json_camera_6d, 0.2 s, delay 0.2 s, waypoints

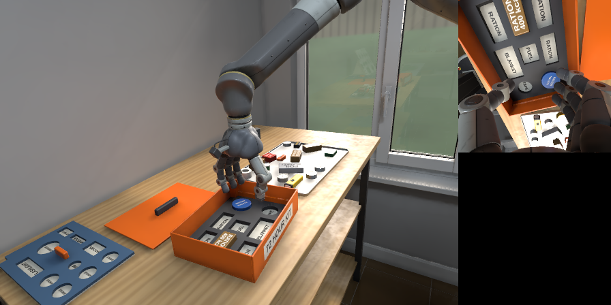R 45 94 803, 10 91 39, -67 -23 71, 78, tips 0 -52 176, 30 50 178, 0 50 178, -30 50 178. Base. Camera 484, -9 -93 -35
{"arm": {"position": [0.045, 0.094, 0.803], "rotation": [-0.738, 0.335, -0.586, -0.667, -0.231, 0.708], "gripper": 0.078, "thumb": [0.000, -0.052, 0.176], "index": [0.030, 0.050, 0.178], "middle": [0.000, 0.050, 0.178], "ring": [-0.030, 0.050, 0.178]}, "base": [0.000, 0.000, 0.000]}

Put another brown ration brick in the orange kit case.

{"arm": {"position": [0.069, 0.076, 0.847], "rotation": [-0.813, 0.308, -0.494, -0.572, -0.258, 0.779], "gripper": 0.079, "thumb": [0.000, -0.052, 0.175], "index": [0.030, 0.050, 0.178], "middle": [0.000, 0.050, 0.178], "ring": [-0.030, 0.050, 0.178]}, "base": [0.000, 0.000, 0.000]}
